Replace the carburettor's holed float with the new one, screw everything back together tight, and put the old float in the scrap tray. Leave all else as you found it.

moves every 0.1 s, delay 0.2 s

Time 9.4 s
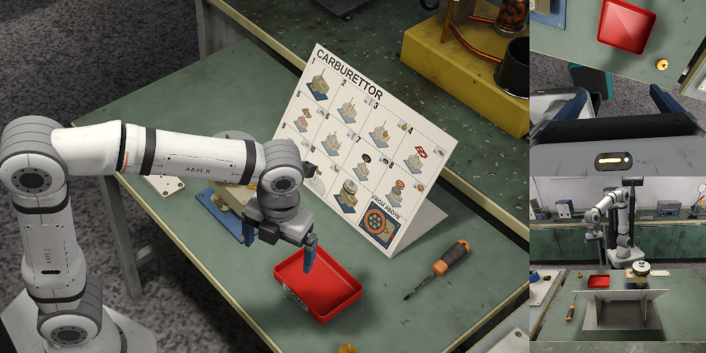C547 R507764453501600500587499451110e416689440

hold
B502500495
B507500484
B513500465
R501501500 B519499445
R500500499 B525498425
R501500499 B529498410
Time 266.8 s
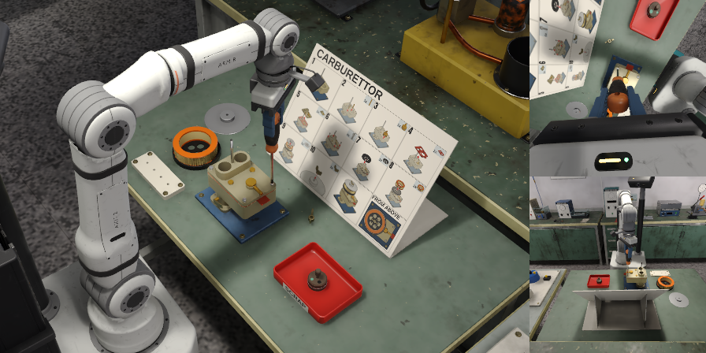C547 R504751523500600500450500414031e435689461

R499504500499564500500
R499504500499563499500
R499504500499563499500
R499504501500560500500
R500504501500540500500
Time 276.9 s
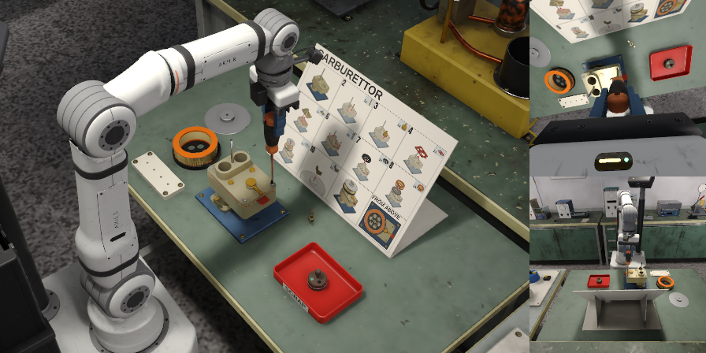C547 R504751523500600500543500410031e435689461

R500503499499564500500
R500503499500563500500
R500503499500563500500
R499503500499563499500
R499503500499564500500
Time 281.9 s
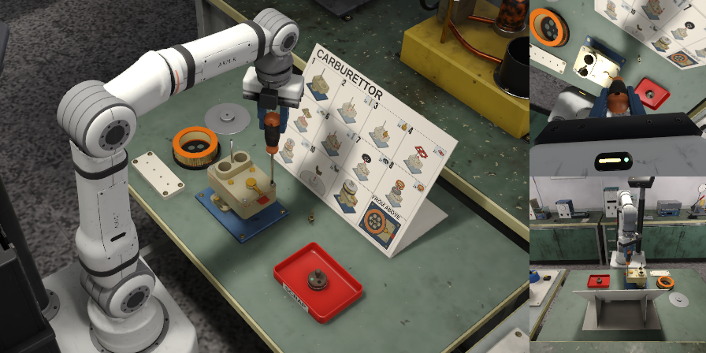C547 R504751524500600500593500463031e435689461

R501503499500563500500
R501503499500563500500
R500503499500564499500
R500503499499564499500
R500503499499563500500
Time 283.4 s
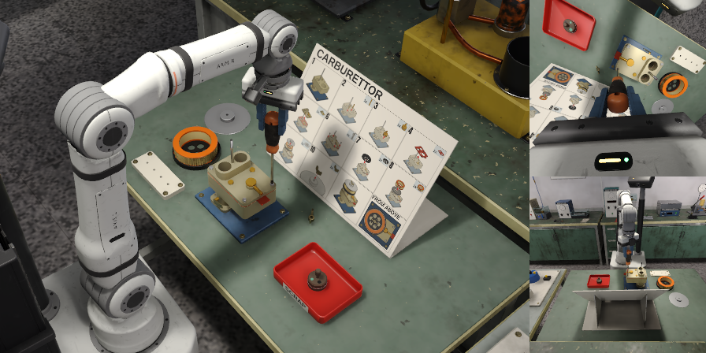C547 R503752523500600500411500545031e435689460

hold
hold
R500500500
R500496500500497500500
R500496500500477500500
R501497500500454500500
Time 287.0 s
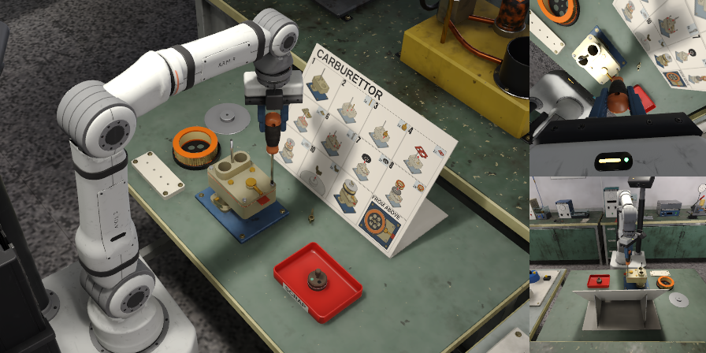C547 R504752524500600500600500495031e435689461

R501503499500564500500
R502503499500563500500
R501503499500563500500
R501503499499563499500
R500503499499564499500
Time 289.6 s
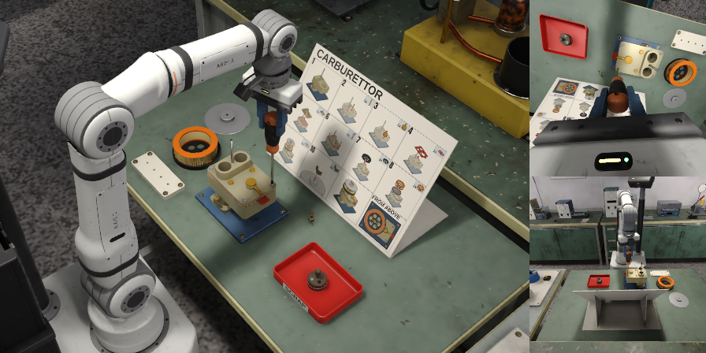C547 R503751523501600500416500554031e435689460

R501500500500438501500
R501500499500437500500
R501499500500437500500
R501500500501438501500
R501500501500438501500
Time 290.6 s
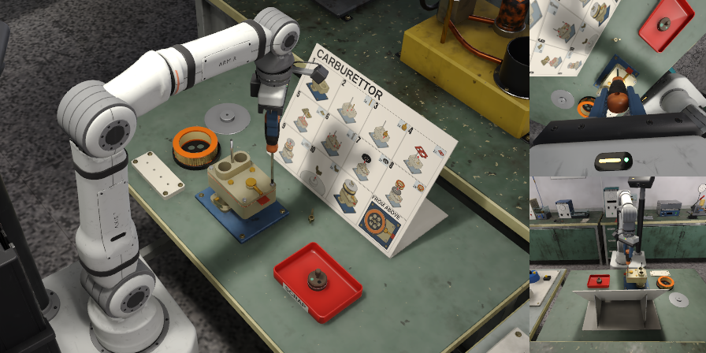C547 R504751523500600500496500400031e435689461

R499500501500438500500
R499499500501438500500
R499500501500438501500
R499500500500437501500
R499499500500437500500
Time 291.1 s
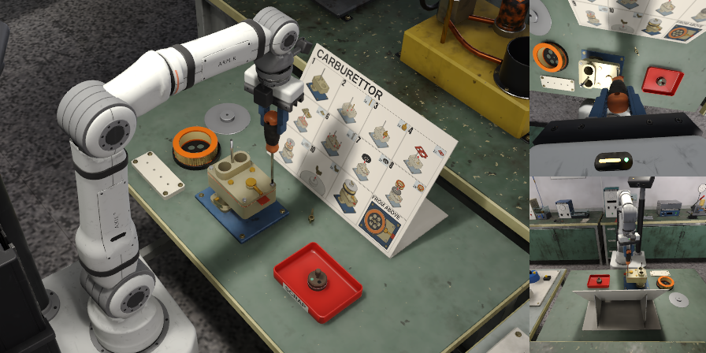C547 R504751524500600500586500449031e435689461

R499499500501438500500
R499499500500438500500
R499500500500438500500
R499501499500441500500
R499503499500461501500
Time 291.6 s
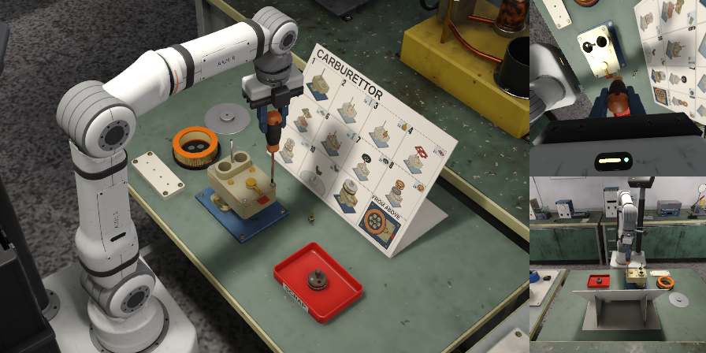C547 R503751524500600500585500552031e435689461

R500506500500488500500
R501505501500521500500
R501503500500546499500
R501503501500560500500
R501503501500563500500
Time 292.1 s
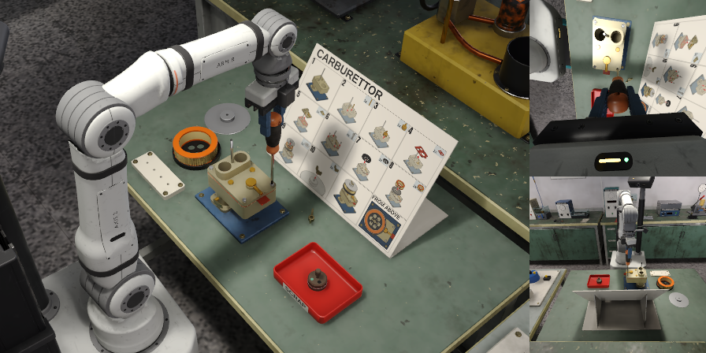C547 R503752524500600500570500572031e435689461

R502503500500563500500
R502503500500563499500
R501503500500564499500
R501503500499564499500
R501503500500564500500
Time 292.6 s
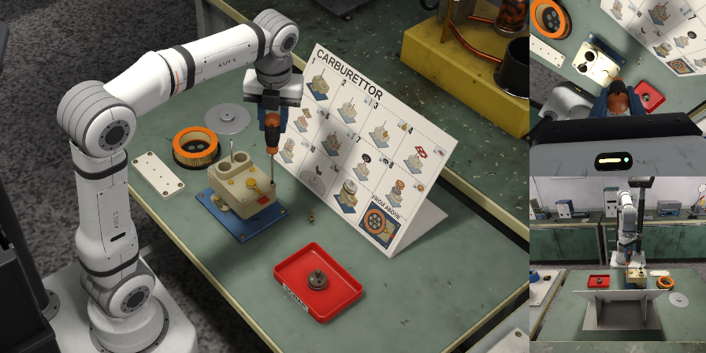C547 R504752524500600500597500474031e435689461

R502503499500563500500
R501503499500563500500
R501503499500564499500
R500503499499564499500
R500503499499564499500
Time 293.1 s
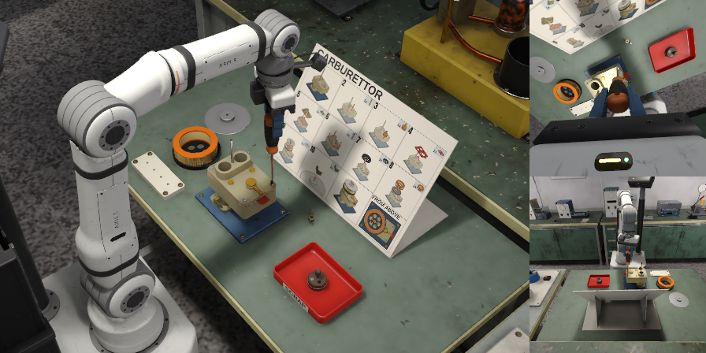C547 R504752523500600500523500403031e436689461

R500503499500563500500
R500503499500563500500
R499503499500564500500
R499503500499564500500
R499503500499564500500
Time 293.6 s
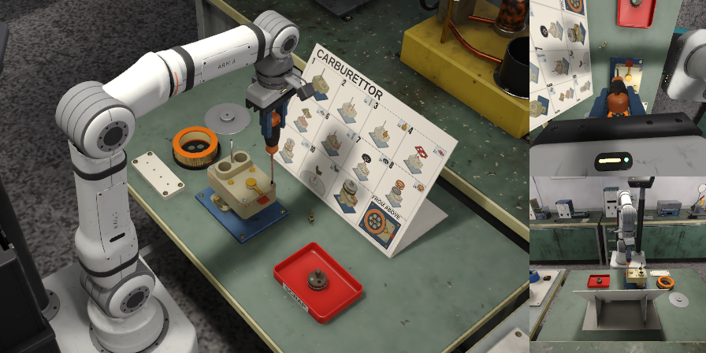C547 R504752523500600500425500434031e435689460

R499503500499564500500
R499503500500565500500
R499503501500562500500
R500503501499542500500
R500503501499519500500
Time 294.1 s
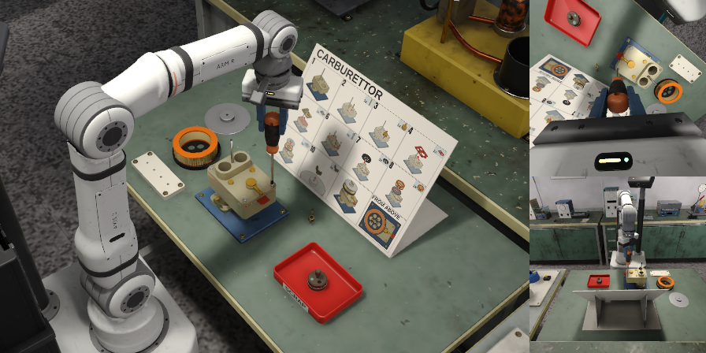C547 R503752523500600500406500533031e435689460

R500503500500506500500
hold
hold
R500499500500500500500
R500495500500495501500
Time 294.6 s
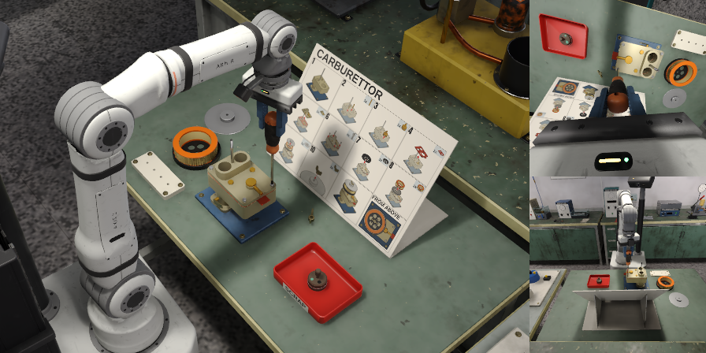C547 R503752523501600500417500556031e435689460

R498491501500476501500
R495488502500455500500
R492489503500442500500
R491491503500440501500
R490492504500440501500
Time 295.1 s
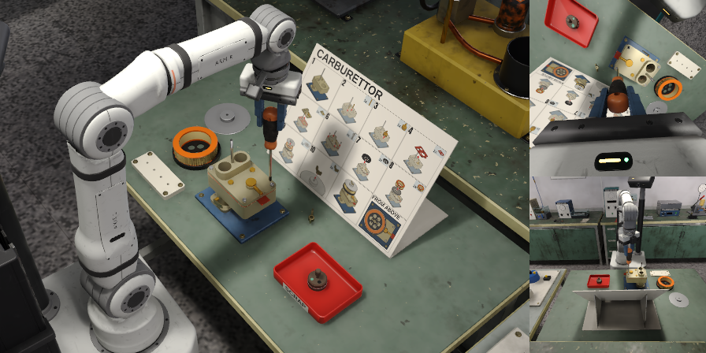C547 R502749523500600500402501518031e434689460

R489493504501441501500
R489494504501441501500
R489495504500440501500
R489496504500440500500
R488496504500440500500
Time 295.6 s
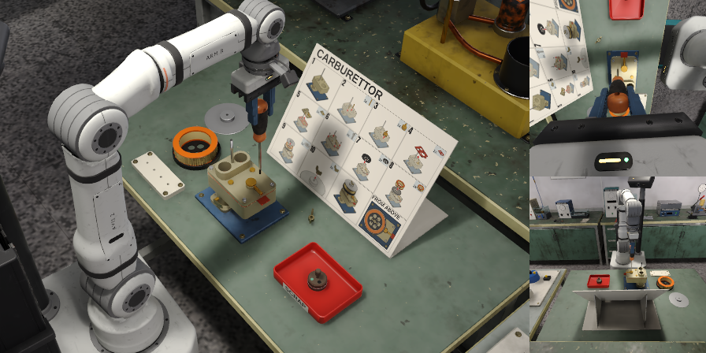C547 R497745525500600500434500424031e433689459

R487497504501440501500
R488497505500440501500
R488497505500440501500
R488497504500440500500
R488498504501441501500
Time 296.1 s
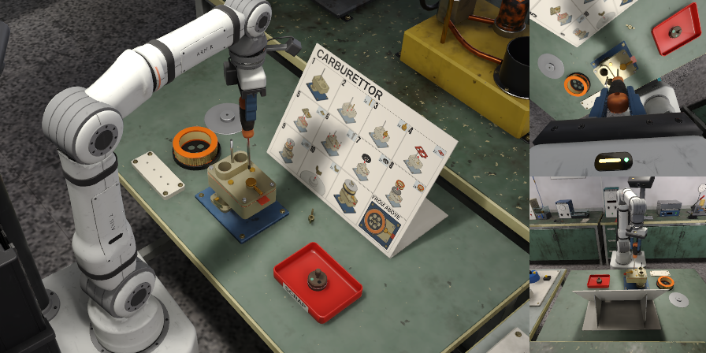C547 R491744527500600500532500405031e431689457

R488498504500441501500
R488499505500440501500
R487499505500440500500
R487499505501440500500
R488499504501440500500
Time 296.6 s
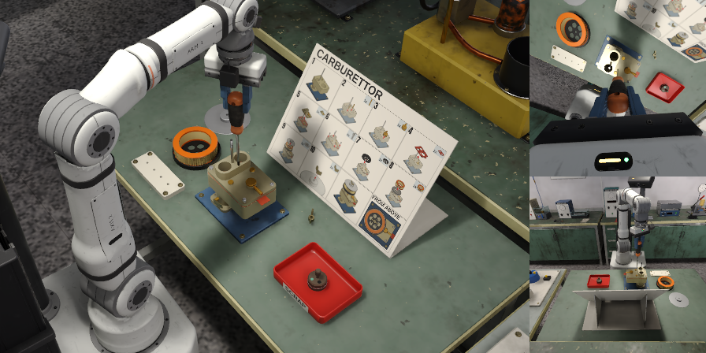C547 R485743530500600500598500479031e429689455

R488500504500440501500
R488500504500440501500
R488500505500440501500
R488500505501441500500
R488501505501441500500
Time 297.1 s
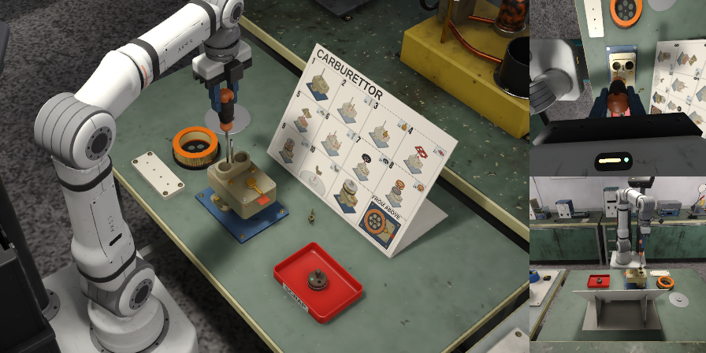C547 R478743532500600500568500574031e428689454

R488502504500440500500
R488504504500440501500
R488505504500441501500
R489507504500444501500
R491509503501449500500
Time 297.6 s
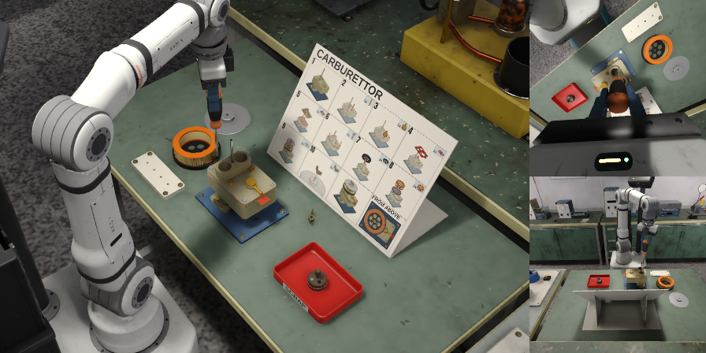C547 R472744534500600500471500596031e428689453

R495507502501468500500
R498503500500487500500
hold
hold
R500499500500500500500
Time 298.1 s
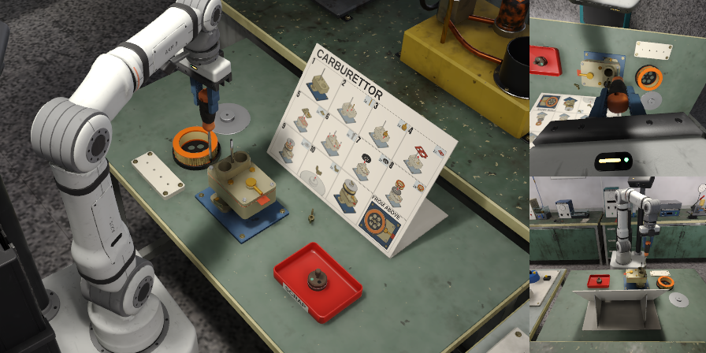C547 R469747535500600500424500564031e427689452

R500502500
R500507499
R500511499
R500511499
R500508500500513500500
R500504500500537500500
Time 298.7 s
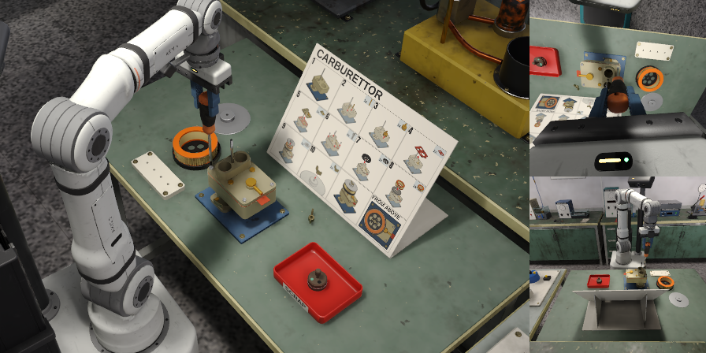C547 R469750535500600500423500564031e427689452

R500505501500556500500
R499505501499564500500
R499505501499565500500
R500505501500566500500
R500504501500566500500
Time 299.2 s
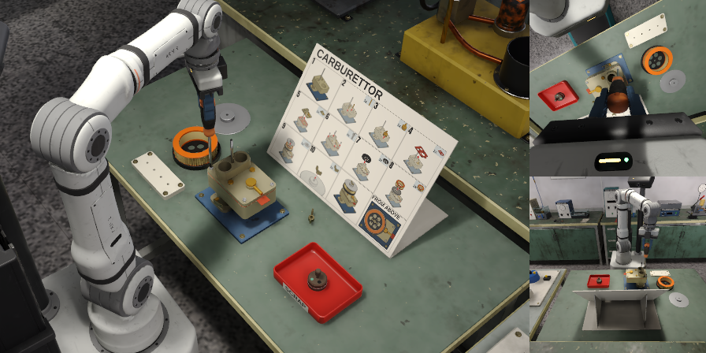C547 R469751535500600500477500597031e427689452

R500504501500566500500
R500504502500565500500
R501504501500565500500
R501504501500565500500
R501504501500566500500
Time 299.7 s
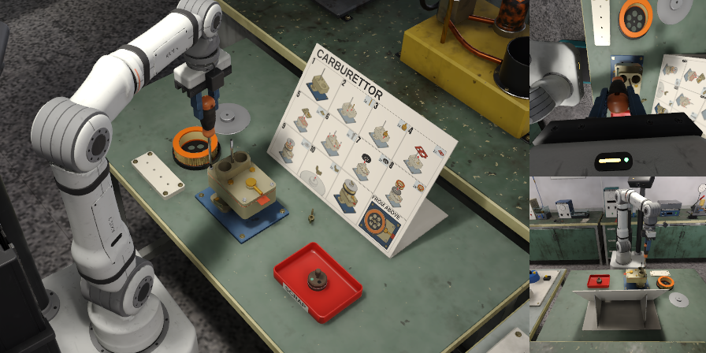C547 R469751535500600500578500563031e428689452

R501504501500566499500
R501504501500565499500
R501504501500565499500
R501504500500566499500
R501504500500566499500
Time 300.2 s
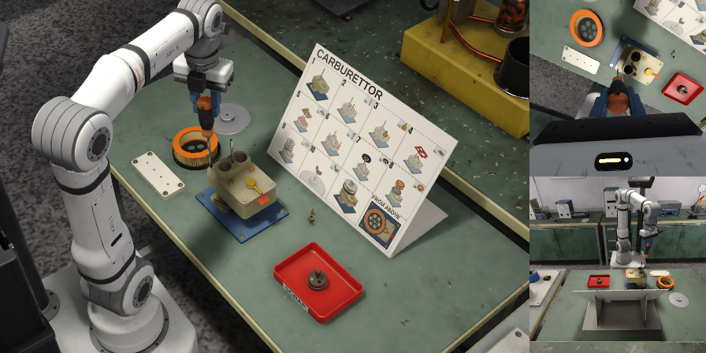C547 R469751535500600500590500457031e428689452

R501504500500565499500
R501504500500565499500
R501504500500566499500
R501504499500566499500
R501504499500565499500
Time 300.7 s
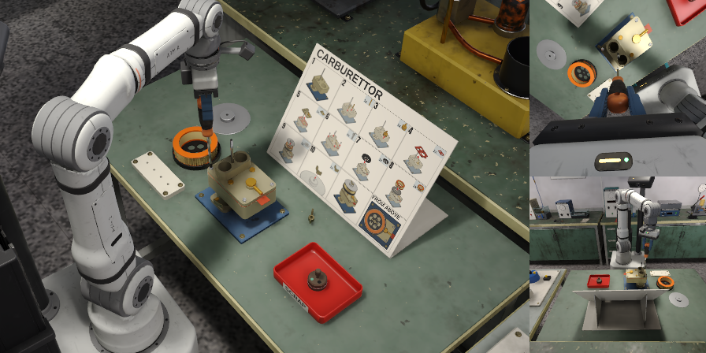C547 R469751535500600500501500400031e428689452

R500504499500565499500
R500504500500566499500
R500504500499566499500
R500504500499565500500
R500504500500552500500
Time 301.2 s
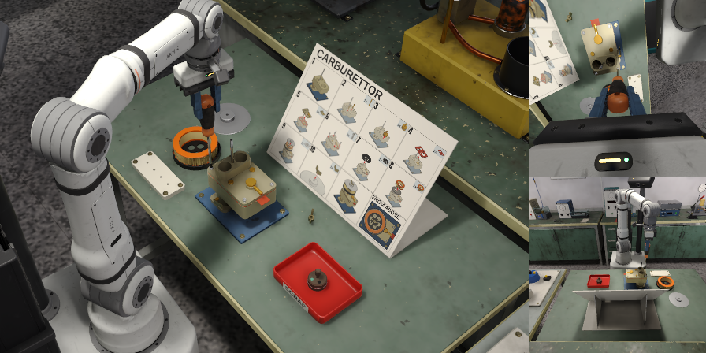C547 R469751535500600500410500456031e427689452

R500504500500528500500
R500504500500509500500
hold
hold
R500500500
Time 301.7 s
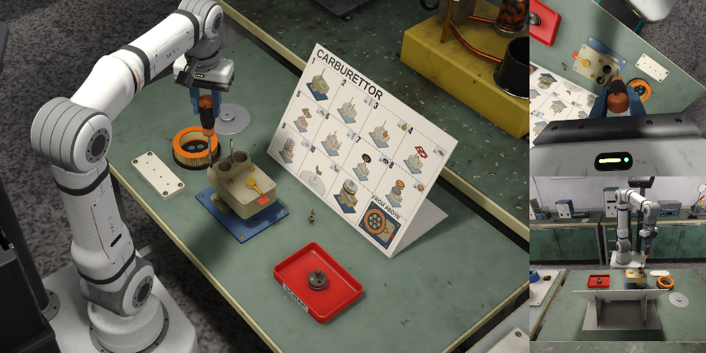C547 R469751535500600500403500524031e428689452

R500497501499496500500
R500496500500476500500
R500497500500454500500
R500498500500441500500
R501499501500438500500
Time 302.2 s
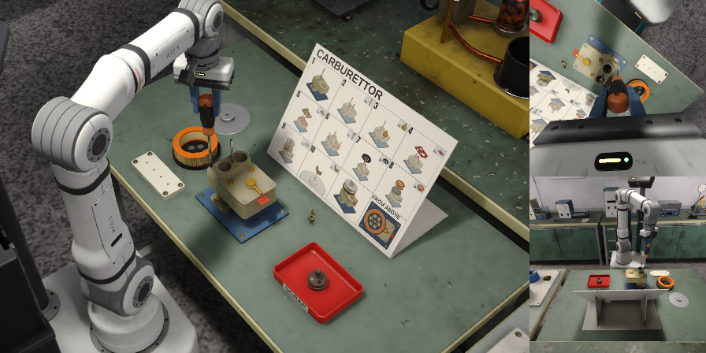C547 R469750535500600500401500512031e428689452

R501500501500438501500
R501500500500438501500
R500500500500438501500
R500499500500438501500
R499499500500438501500
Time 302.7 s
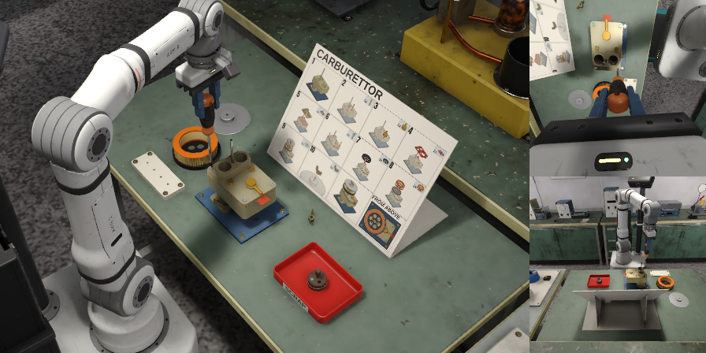C547 R470750535500600500440500420031e428689452

R500500501500437500500
R499500501500437500500
R500500501500438501500
R500500501500438501500
R500500500500438501500
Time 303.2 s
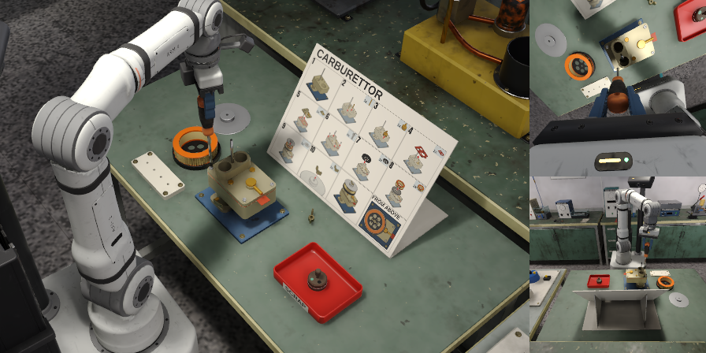C547 R469750535500600500542500409031e428689452

R499499499500437500500
R499499499500437500500
R499500500500438501500
R499500500500438501500
R500500500500438501500
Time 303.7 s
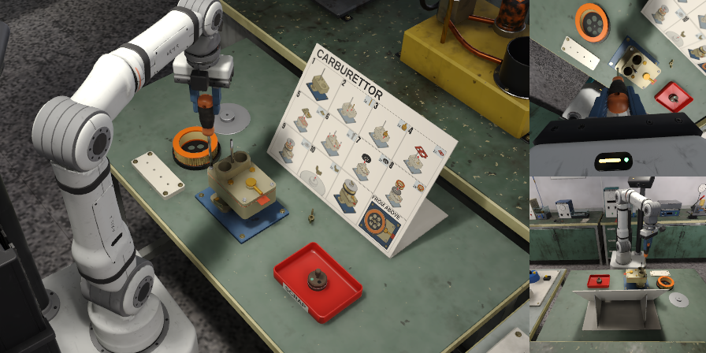C547 R469750535500600500600500494031e428689452

R500499499501437500500
R500499499501438500500
R499500499500442500500
R499504500500462500500
R500507500500487500500
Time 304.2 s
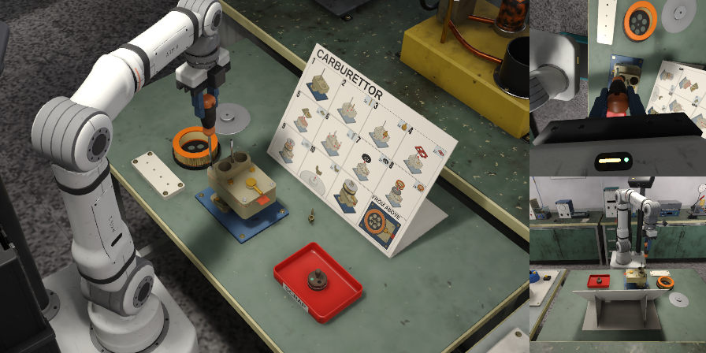C547 R469750535500600500553500585031e428689452

R501505500500521500500
R501503501500546500500
R501503501500560500500
R500503501500563499500
R500503501500563499500
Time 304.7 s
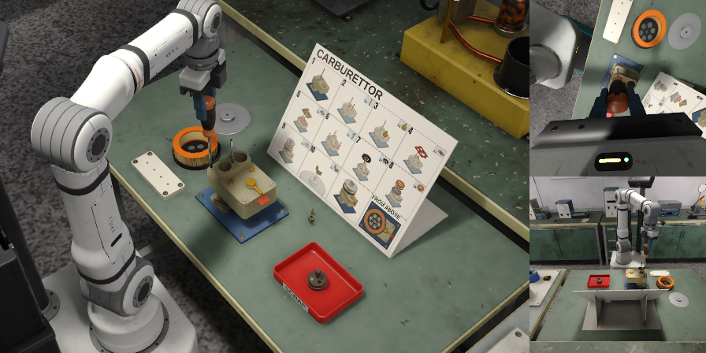C547 R469751535500600500549500587031e428689452

R501503501500563500500
R501503501500564500500
R501503500500564499500
R501503500500564499500
R501503500500563500500
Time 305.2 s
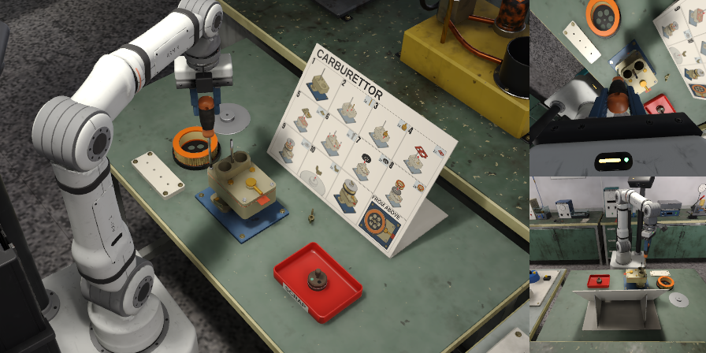C547 R469751535500600500600500499031e428689452

R501503500500563500500
R501503500500564499500
R501503500500564499500
R501503500500564499500
R500503500500563499500
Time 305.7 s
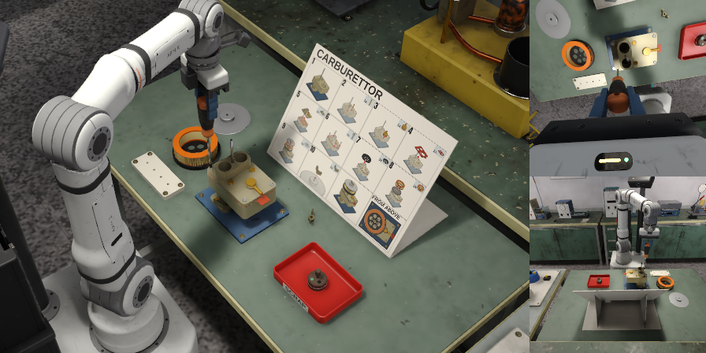C547 R469751535500600500546500411031e428689452

R500503499500563499500
R500503499500563499500
R500503500500564499500
R500503500500564499500
R500503500500564499500
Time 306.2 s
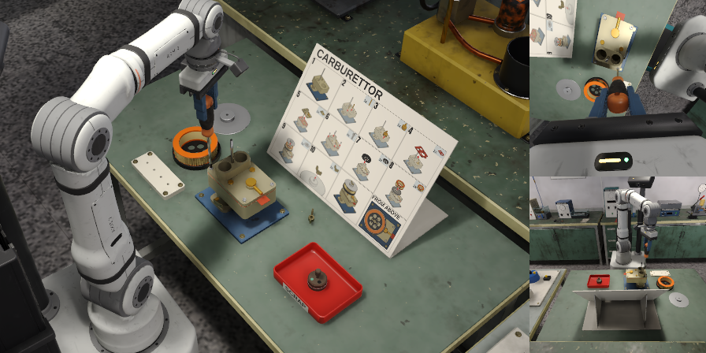C547 R469751535500600500444500417031e428689452

R500503500500563500500
R500503500500559500500
R500503500500540500500
hold
R500503500500504500500
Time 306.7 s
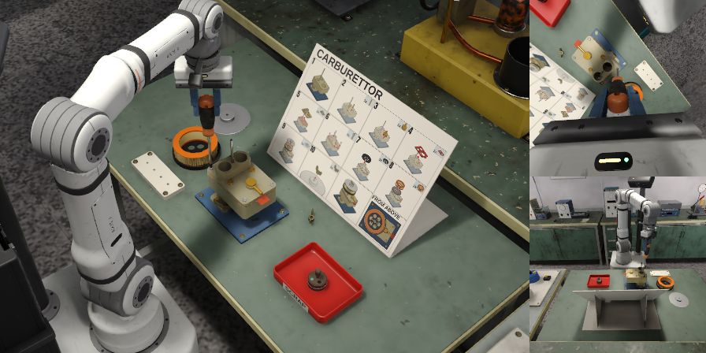C547 R469751535500600500400500509031e428689452

hold
hold
R500500500
R500497501500497500500
R500496501500477500500
R500497500500454500500
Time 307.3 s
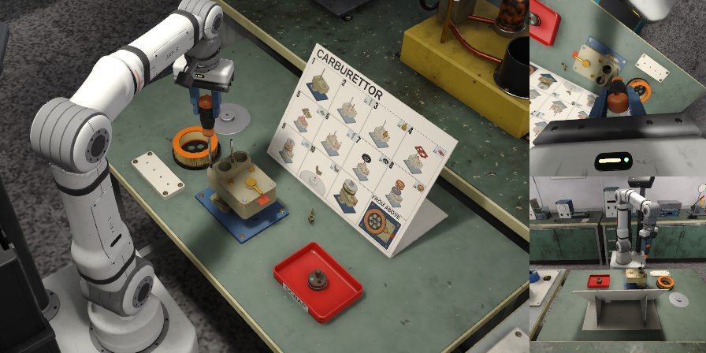C547 R469751534500600500403500524031e427689452

R501499500500441500500
R501499500500438501500
R501499501500438501500
R500500501500438501500
R500500500500437500500
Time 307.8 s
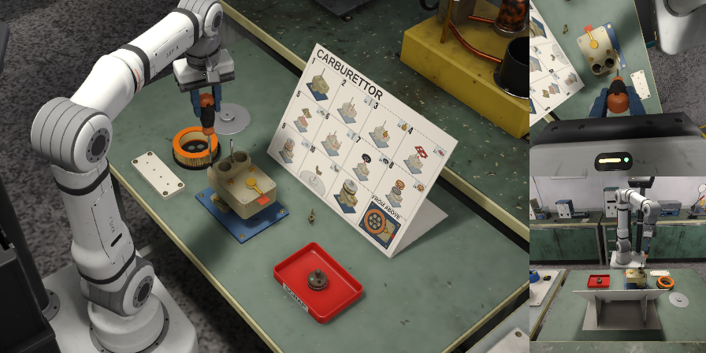C547 R469750535500600500412500453031e428689452

R500500500500437500500
R500499500500438501500
R500500501500438501500
R500500501500438501500
R499500500500437500500
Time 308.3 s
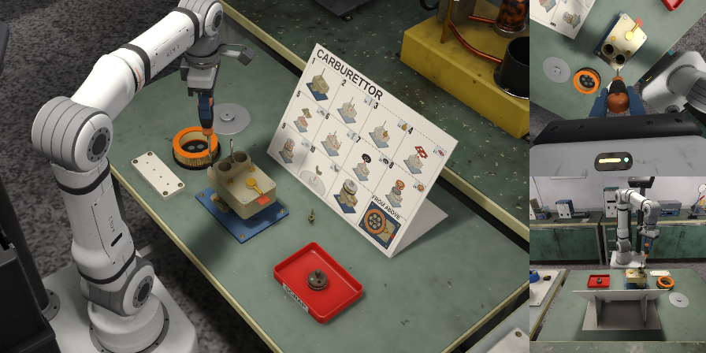C547 R470750535500600500500500400031e428689452

R499499500500437500500
R499499500500438501500
R500499500500438501500
R500500500500438501500
R499500500501437500500
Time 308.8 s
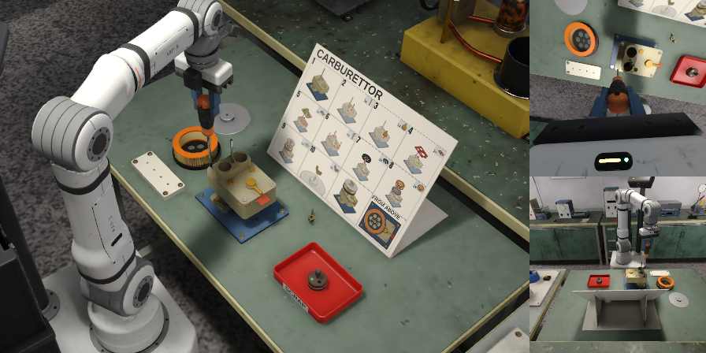C547 R469750535500600500588500453031e428689452

R499500500500438500500
R499500499500438500500
R500500499500438501500
R500499499500437501500
R500500500500441500500
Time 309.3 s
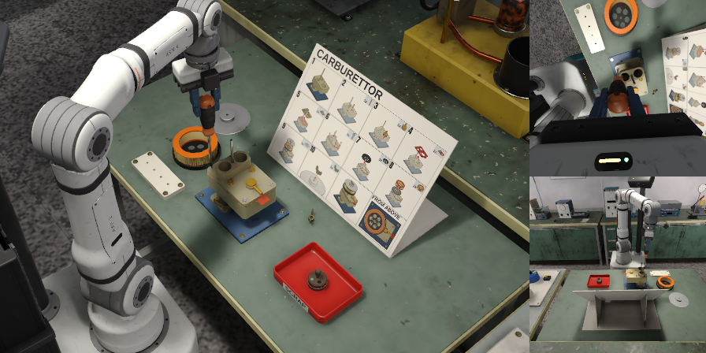C547 R469750535500600500583500555031e428689452

R500503500500461500500
R500506500500488500500
R500505500500521500500
R500503500500546500500
R500503501500560500500
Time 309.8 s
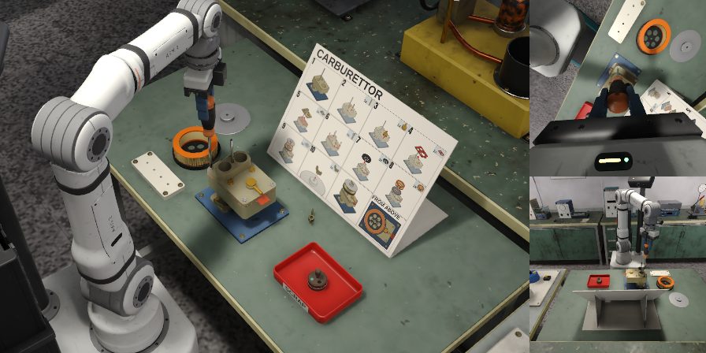C547 R469751535500600500522500597031e428689452

R501503501500563500500
R500503501500564499500
R501503501500564499500
R501503501500563499500
R501503501500563500500
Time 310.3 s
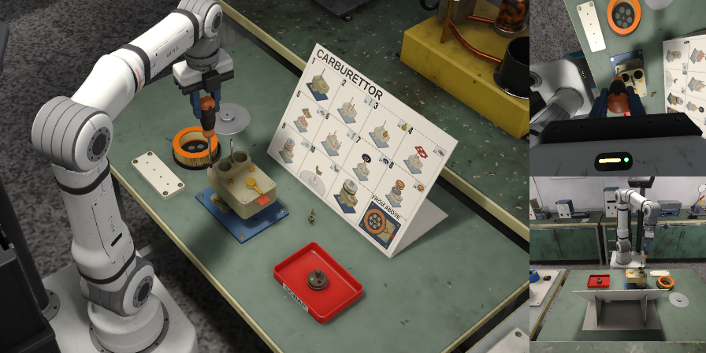C547 R469751535500600500591500541031e428689452

R501503500500564499500
R501503500500564499500
R501503500500563499500
R501503500500563499500
R501503500500564499500
